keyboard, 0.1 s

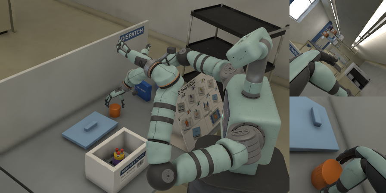R -74 1128 1642, 1 100 0, -100 1 -7, 69, tips 13 -2 105, 18 79 105, 4 81 105. L 5 529 1144, -10 -8 99, 99 9 11, 81, tips 13 10 103, 18 -89 104, 3 -89 105. Base. Camera 2036, 4 54 84, 100 -7 0

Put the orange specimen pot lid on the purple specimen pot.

R> a1 f4 x4 thumb 0 -5 -1 index 0 3 -1 middle 0 2 -1
